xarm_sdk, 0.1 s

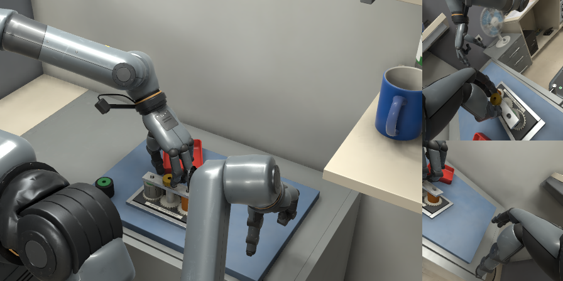R 435 -335 121, 0 0 -100, 100 -6 0, 96, tips 17 -13 122, 29 106 123, 6 107 125, -13 40 67. L 498 -93 108, 1 0 -100, 27 96 0, 32, tips 17 -23 124, 26 -71 125, 6 -71 125, -13 -40 67. Camera -315 -601 885, 72 37 -59, 46 -89 1
right.set_servo_cartesian([434.8, -335.0, 120.6, 179.9, 0.0, 86.3])
right.set_gripper_position(850)
right.move_thumb(16.8, -12.9, 121.8)
right.move_index(29.1, 106.0, 123.5)
right.move_middle(5.6, 107.0, 124.6)
right.move_ring(-13.1, 39.9, 67.0)
left.set_servo_cartesian([497.5, -92.9, 108.1, 179.8, 0.7, 164.3])
left.set_gripper_position(280)
left.move_thumb(17.0, -22.7, 123.7)
left.move_index(25.7, -70.7, 124.9)
left.move_middle(5.6, -70.9, 124.6)
left.move_ring(-13.1, -40.2, 66.8)

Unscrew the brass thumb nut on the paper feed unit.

right.set_servo_cartesian([434.9, -335.8, 120.6, 180.0, 0.0, 86.2])
right.move_thumb(16.8, -12.7, 121.9)
right.move_ring(-12.9, 39.9, 66.9)
left.set_servo_cartesian([497.8, -94.4, 107.0, 179.4, 0.4, 137.8])
left.set_gripper_position(277)
left.move_thumb(16.9, -22.8, 123.7)
left.move_index(25.7, -70.4, 124.9)
left.move_middle(5.6, -70.9, 124.8)
left.move_ring(-13.2, -40.4, 66.0)
